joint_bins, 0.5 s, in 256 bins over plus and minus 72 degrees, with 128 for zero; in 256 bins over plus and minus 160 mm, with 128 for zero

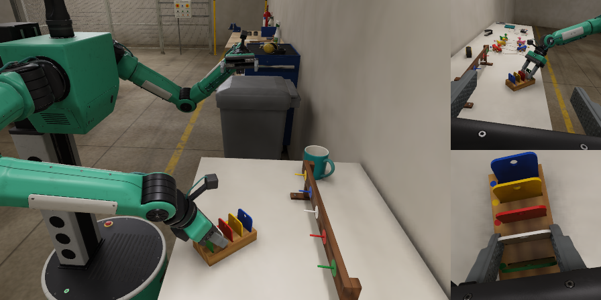R joints 98 79 -116 99 -72 38 -32, 600 -459 52, 46 39 -80, 64 -77 0, 54. L joints 49 21 -16 93 -71 77 -48, 631 84 323, -1 -100 -7, -100 1 -6, 110. Torso joints 624. Camera 665 -963 550, -7 88 -47, 100 8 0

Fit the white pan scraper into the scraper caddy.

128 128 128 128 128 128 128 198 128 128 128 128 128 128 128 255 128
